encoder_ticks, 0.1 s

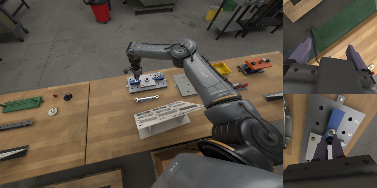R joints 90 32 -116 58 -68 13 -151, 608 -337 113, 0 0 -100, 100 0 0, 16. L joints -14 -3 32 132 16 -99 62, 316 477 122, 27 22 -94, 91 28 32, 94. Torso joints 465. Base. Head -41 63. Camera 208 -40 778, 34 -30 -89, -66 -75 0
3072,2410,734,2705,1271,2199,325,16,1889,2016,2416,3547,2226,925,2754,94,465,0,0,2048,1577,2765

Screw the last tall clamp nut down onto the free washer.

3073,2418,733,2712,1271,2196,325,10,1882,2012,2413,3551,2226,927,2756,94,465,6,11,2047,1579,2765
